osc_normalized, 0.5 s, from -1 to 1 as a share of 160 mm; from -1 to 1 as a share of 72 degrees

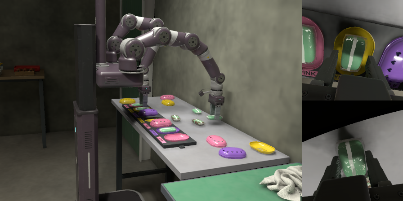R 562 -177 47, 0 0 -100, -10 -100 0, 49. L 237 155 56, 0 0 -100, 1 -100 0, 55. Base. Camera -328 -1597 520, 32 92 -23, 94 -33 3

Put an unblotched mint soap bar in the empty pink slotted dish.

[-0.491, -0.300, 0.170, -0.003, 0.001, 0.021, 0.04, 0.364, 0.427, 0.110, -0.001, -0.001, 0.027, -1.00, 0.000, 0.000, 0.000]
